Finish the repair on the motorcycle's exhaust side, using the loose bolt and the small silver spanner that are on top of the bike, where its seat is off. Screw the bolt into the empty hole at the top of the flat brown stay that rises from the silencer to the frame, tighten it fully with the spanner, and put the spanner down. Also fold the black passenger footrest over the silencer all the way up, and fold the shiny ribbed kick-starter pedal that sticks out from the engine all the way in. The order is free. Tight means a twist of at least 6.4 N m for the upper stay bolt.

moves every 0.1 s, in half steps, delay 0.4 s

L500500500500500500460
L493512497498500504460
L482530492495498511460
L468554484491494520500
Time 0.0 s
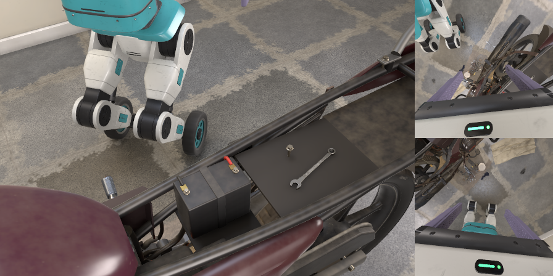C546 R392578467500600500405500531128e346525525 L500599454500600500595500469128e532543521

L453576478490494528460
L443586475491492531460e534556493
L439590476495490531460e525548487
L439590476499490528460
L439590476502490525471
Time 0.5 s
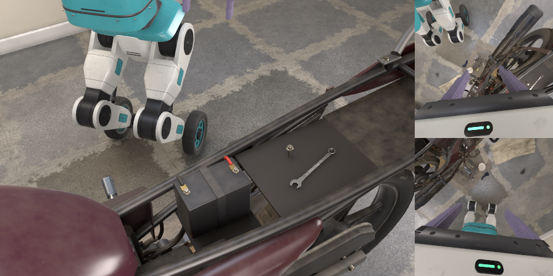C546 R392578467500600500405500531128e346525525 L495607452489599496595509471078e536548521

L440588476505486519500
L440588478506484516500
L440588476508482512500
L440590476508478508500
L450576480505476504500e503570453
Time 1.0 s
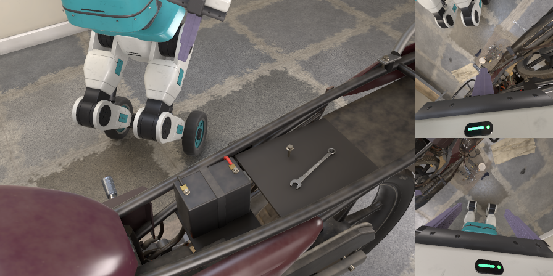C546 R392578467500600500405500531128e346525525 L479632445465593492592533480000e542562515

L462554486501480503500e500564470
Re500500500 L473540486499484502500e503590484
L477538488499486502500e498634490
L473542486497484501500
L456558481497474501500
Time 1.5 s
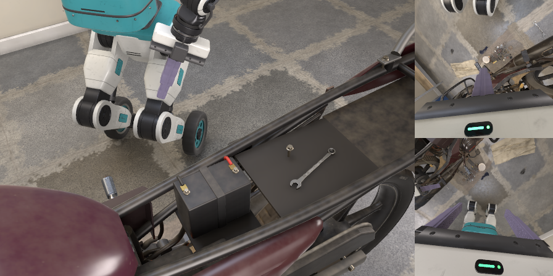C546 R392578467500600500405500531128e346525525 L464654440459591491591541500000e544579499

L446578479497464501500
L440588476496458500500
L440588476495454502500
L440586476493452501500
L444586478493452501500
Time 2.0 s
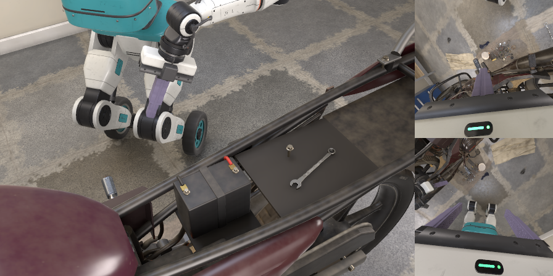C546 R392578467500600500405500531128e346525525 L454668436460590482589543517000e541610495

L447584477491452500500
L453584478492458499500
L464584473494470499500
L473588467498484499500
L472582464498494499500
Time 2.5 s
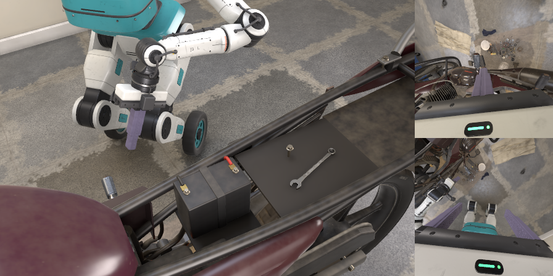C546 R392578467500600500405500531128e347525525 L438692429470588463573546550000e524639492

L467566466498498499500
L455538472
L448518475
L451518468
L456518466e446498468
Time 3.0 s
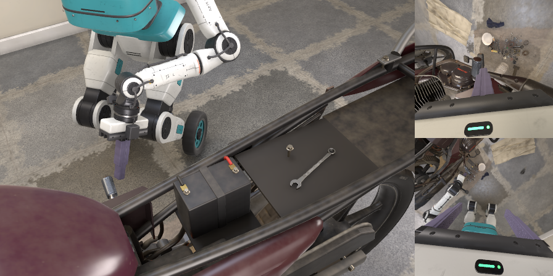C546 R392578467500600500405500531128e347525525 L427713421479587455562548562000e505655494

L464514463e455492468
L478502456
L489500465
L496500474
L502500481
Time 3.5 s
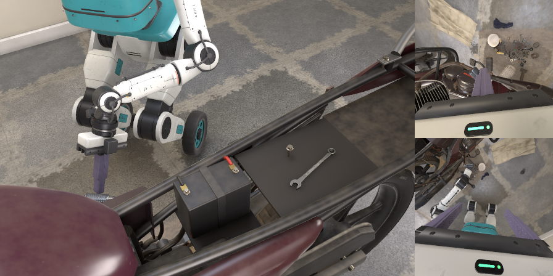C546 R392578467500600500405500531128e347525525 L413716412479587454562548562000e489658488

L500500485
hold
hold
L491490500
L485480520
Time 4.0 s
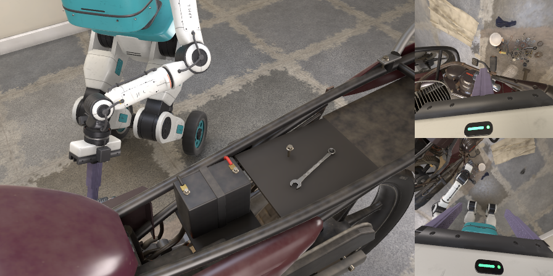C546 R392578467500600500405500531128e346525525 L411716407480587456563546563000e483656483

L495470548
L518476573
L552486571e572504540
L581500559501500498500e589492541
L599514549501502494500e591484542
L602522542501504487500e584478537
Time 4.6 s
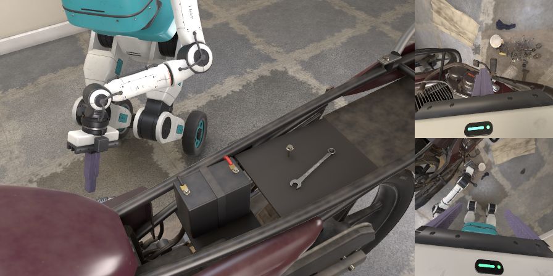C546 R392578467500600500405500531128e346525525 L410712414479587455562548562000e484657486

L602532531500506480500e571476526
L604538521498506475500e558474521
L604542517497508471500e549474517
L603542514497508471500e542474514
L604544512498508469500
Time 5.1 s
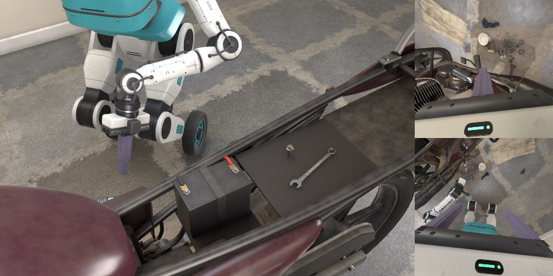C546 R392578467500600500405500531128e346525525 L432714428484588455567544560000e506655497

L606542513498508469500
L606542513498508469500
L604542512497508471500
L603540510497508471500
L597542507497508471500e515486506
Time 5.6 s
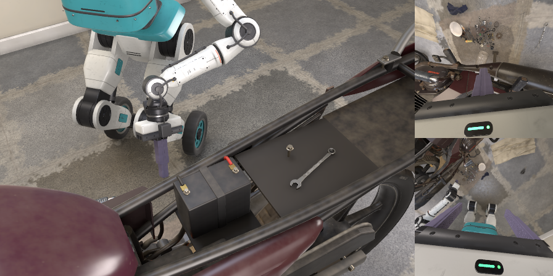C546 R392578467500600500405500531128e346525525 L461725432504588453581525554000e520648501

L581550489499506478500e501498498
L559550473499502487500e490510493
L543520477
L537488490501498494500
L534458493
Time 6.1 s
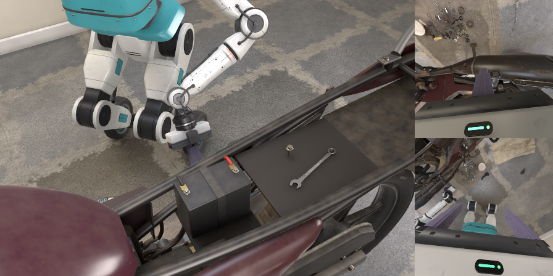C546 R392578467500600500405500531128e346525525 L488737435524583450588503547000e526643505

L535434489
L539428480
L543440475
L544452473
L545462472
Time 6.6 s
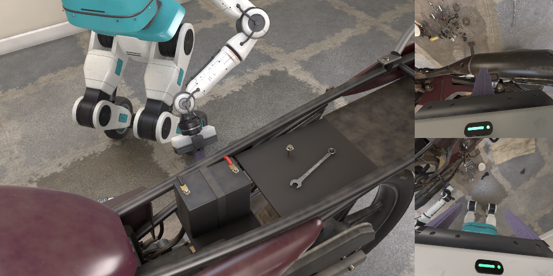C546 R392578467500600500405500531128e347525525 L490735432522583449590503544000e527642504

L541470472
L519478471499496497500
L512486477
L507494483
L506494485
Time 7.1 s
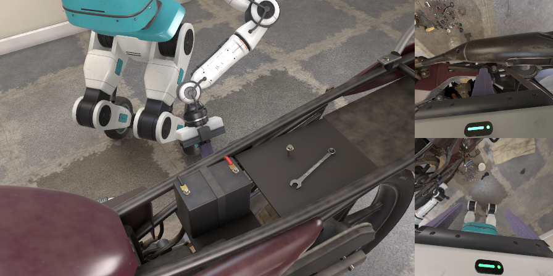C546 R392578467500600500405500531128e347525525 L497722424525582449589501545000e533633501

hold
hold
L499480497
L492462514
L483440530502508494500e519462495
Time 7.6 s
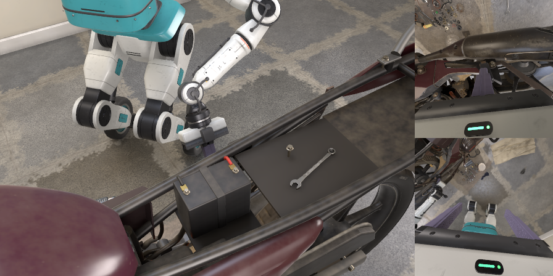C546 R392578467500600500405500531128e346525525 L499720422526583450589500546000e533632500

L477430538511516490526e520454489
L486430522517524486500e513458484
L496436500521530481500e508464477
L504434486526538476500
L506426481531546474500
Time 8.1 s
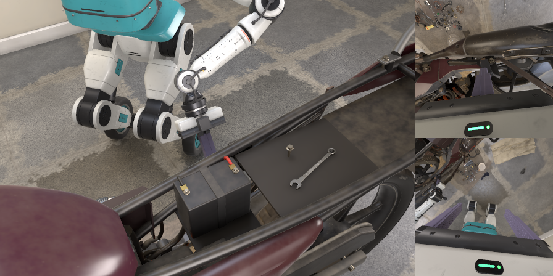C546 R392578467500600500405500531128e346525525 L497710426526582450591497542000e536627499

L509416480533552473500
L510410478535558474500
L512408477536560478500
L514408478534562482500
L516406479532564486500
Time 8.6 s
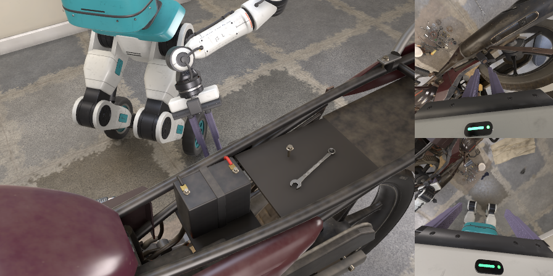C546 R392578467500600500405500531128e347525525 L497691425528587460596472505026e538616494

L517406477529564489500
L519412476525562493500
L521420476520560498500
L521430476515554500500
L523438473510550502500
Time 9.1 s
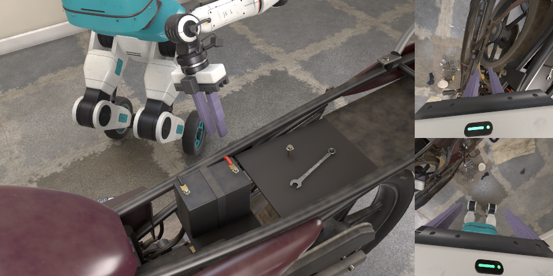C546 R392578467500600500405500531128e347525525 L500665418524593473574464443026e538608489

L534438462506554501500
L546434448502562496500
L558444440499566493500
L570458434500568491500
L578478436507566488500
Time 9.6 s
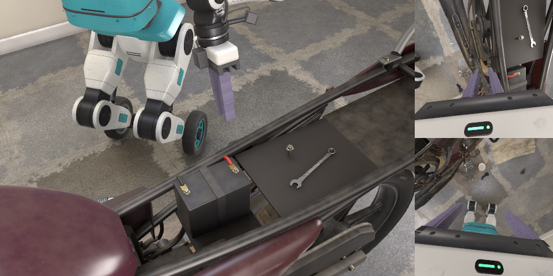C546 R392578467500600500405500531128e346525525 L506645411511597478534476409026e538603486

L579494443516562483500
L569502456519550480500
L557504470519538480500
L542504479516526483500
L530502487510518487500
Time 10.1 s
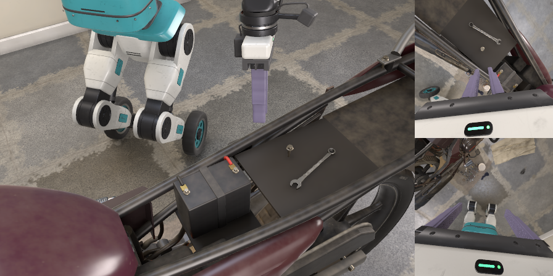C546 R392578467500600500405500531128e346525525 L524634395503598479474481405026e532602478

L517500492
L506500496500502496500
hold
hold
hold
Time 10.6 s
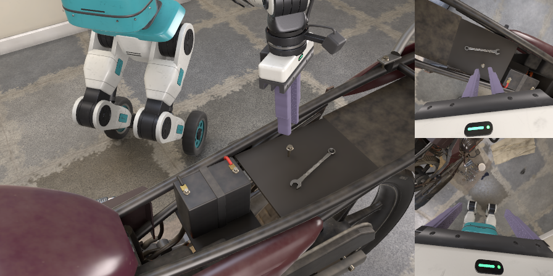C546 R392578467500600500405500531128e346525525 L536634389510599493446499416026e518594464

hold
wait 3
L502518501
L504536502500500500497
L504550500
L503554499
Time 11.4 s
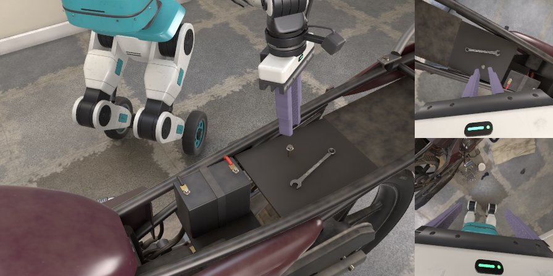C546 R392578467500600500405500531128e346525525 L536634389512599492446500416026e518594463

L503544499
L505530498
L503516499
hold
hold
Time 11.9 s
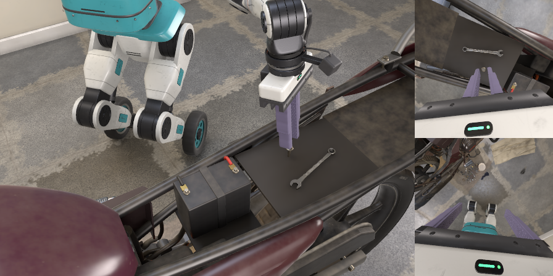C546 R392578467500600500405500531128e346525525 L537645389512599492446500416023e520599465

L500498500500502500477
hold
hold
hold
hold
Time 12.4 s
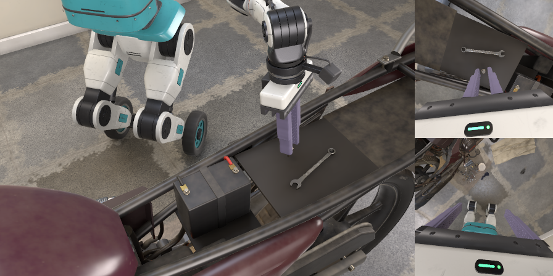C546 R392578467500600500405500531128e346525525 L537648389512599492446500416023e520601466

hold
L500498500
L500482500
L500466500
L500460500
L500462500
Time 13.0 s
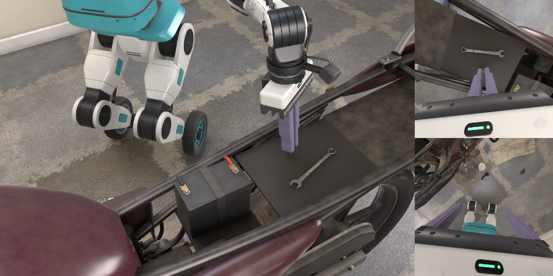C546 R392578467500600500405500531128e346525525 L537648389512599492446500416009e520601466

L500476500
hold
hold
hold
L494496504494496498500
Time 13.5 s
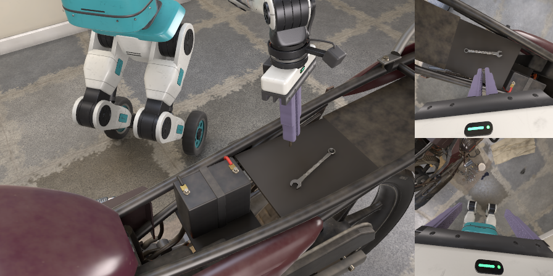C546 R392578467500600500405500531128e347525525 L537639389511599492445500416009e519597465

L489492510485490495500
L485486520476486494500e563522560
L479480524471484492500e566510570
L472474529465480489500
L469470537459476489500
L468468543454472491500
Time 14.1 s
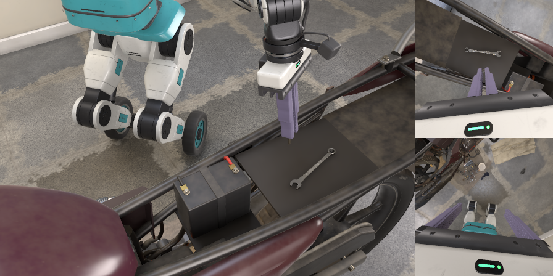C546 R392578467500600500405500531128e346525525 L536638390514598487448496414009e523599468

L468470549449468493500
L473476558444468498500
L485490565443468506500e529410604
L500506572444470519500
L518524575447474532500
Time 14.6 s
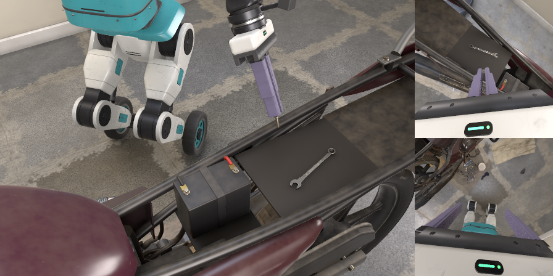C546 R392578467500600500405500531128e346525525 L529631398531585458465469412009e541596491

L530538576451478538500
L535540570455482539500
L540538563457482538500e487480586
L547534557455480533500e494508569
L552528551453478528500e501534553
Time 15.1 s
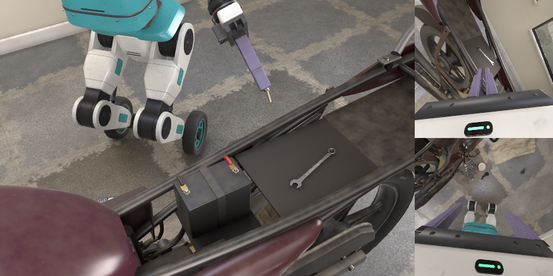C546 R392578467500600500405500531128e346525525 L527630416541559430494425434009e547573519

L557520544451474522500e508548532
L562514542450470520500
L558512538452472516500
L552510531458476512500
L544510515472484510500
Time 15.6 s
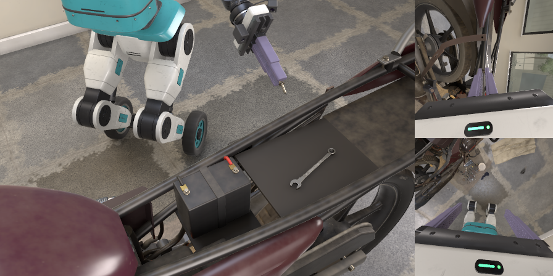C546 R392578467500600500405500531128e346525525 L539640433539537415530408474009e545571542

L537512496485492504500
L525510493495496502500
hold
L503500499
L500500500500500500500
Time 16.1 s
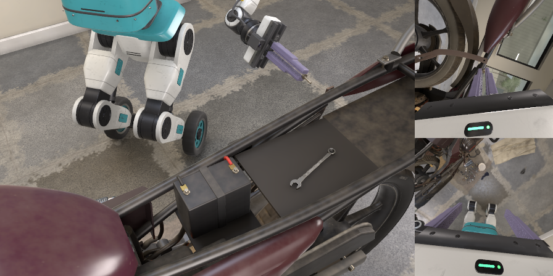C546 R392578467500600500405500531128e346525525 L554643441554509417544412519009e548584542

L500500500
hold
hold
hold
hold
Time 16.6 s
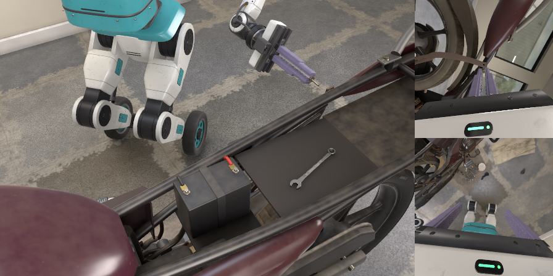C546 R392578467500600500405500531128e346525525 L557644440556507417545413522009e548585540

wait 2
L503500499
L505502498
L511502496
L511502496
L511502496
L511504496
L509504495
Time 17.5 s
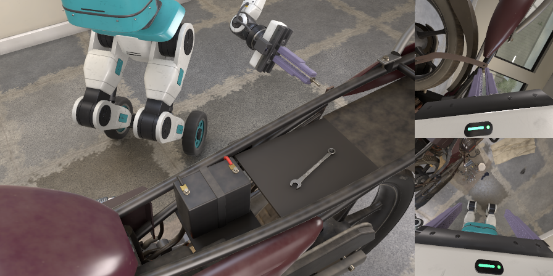C546 R392578467500600500405500531128e346525525 L558644440556507417545413522009e548586540

L507502494
L507500494
L508500492
L507500490
L505500489
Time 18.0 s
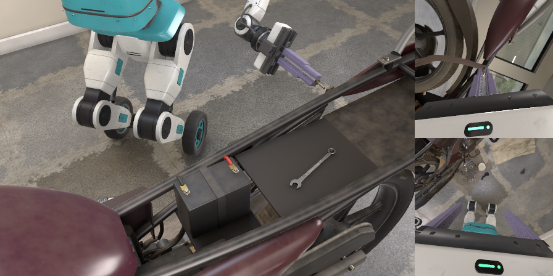C546 R392578467500600500405500531128e346525525 L560645439556507417545413522009e548586540

L504500491
L506500492
L500500500
hold
hold
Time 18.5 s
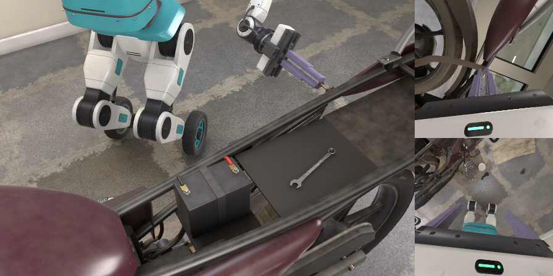C546 R392578467500600500405500531128e346525525 L562645437556507417545413523009e548586539

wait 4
L501500498
L503500497
L502500494
L502500494
L502500494
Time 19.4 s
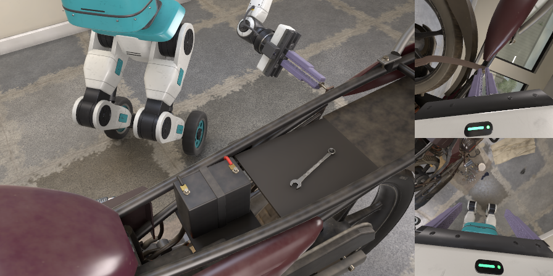C546 R392578467500600500405500531128e346525525 L562645436556507417545413522009e548586539

L502500494
L502500494
L504500495
L504500495
L502500494
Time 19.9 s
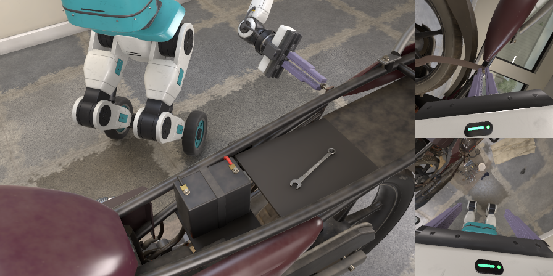C546 R392578467500600500405500531128e346525525 L563645435556507417545413522009e548586538

L502500494
L502500494
L502500494
L502500494
L504498495
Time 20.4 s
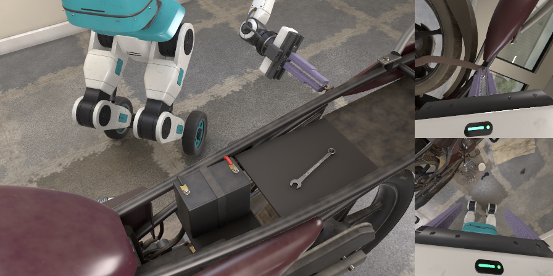C546 R392578467500600500405500531128e346525525 L564645434556507417545413522009e549587537

L504498495
hold
hold
hold
hold
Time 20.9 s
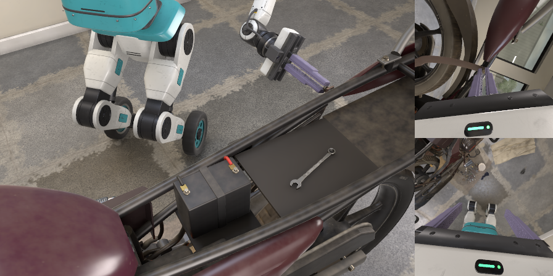C546 R392578467500600500405500531128e346525525 L564645433556507417545413522009e549587536

hold
L506498496
L506496496
L504496495
L502496494
hold
L502498494
hold
L501500492498500499500
L502500494
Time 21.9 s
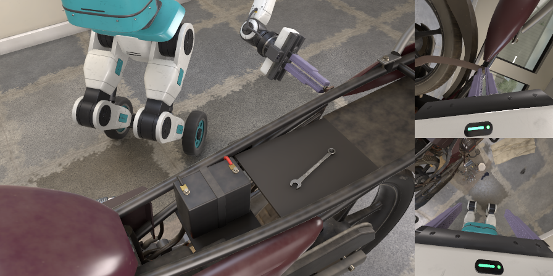C546 R392578467500600500405500531128e346525525 L564645433556508417545413522009e549587536

hold
L504502495
hold
L506502496
L508500497
hold
L508498497
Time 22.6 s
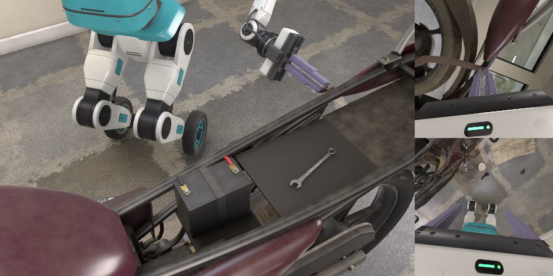C546 R392578467500600500405500531128e346525525 L564645433556507417544413523009e549587536

L510498498
L510496498
L508494497
L508492497
hold
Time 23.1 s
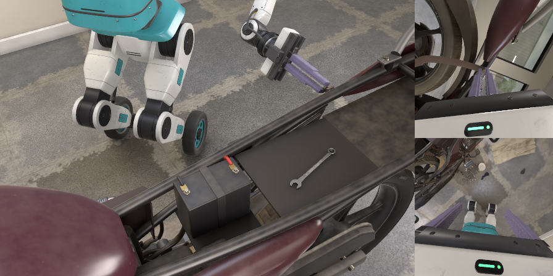C546 R392578467500600500405500531128e346525525 L564645433555507417545413522009e549587536

L506492496
L504490495
L502490494
hold
L501492494
